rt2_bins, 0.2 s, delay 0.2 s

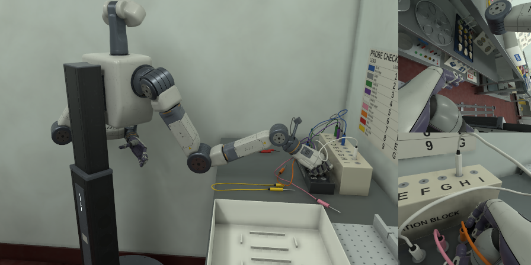R 504 -664 47, 59 -2 -81, 3 -100 5, 18, tips 17 23 107, 17 70 108, 7 43 74, -10 41 65, -22 39 59. L 98 27 15, -83 -56 -3, -51 73 46, 96, tips 15 12 123, 21 -106 124, 4 -106 125, -13 -107 122, -28 -104 102. Base. Camera -656 -1246 591, 64 70 -31, 74 -67 1

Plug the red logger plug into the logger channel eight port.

0 118 144 143 122 135 137 188 128 128 127 128 128 128 128 128 128 128 128 128 128 128 128 128 128 128 128 128 128 0 128 128 128 128 128 128 128 128 128 128 128 128 128 128 128 128 128 128
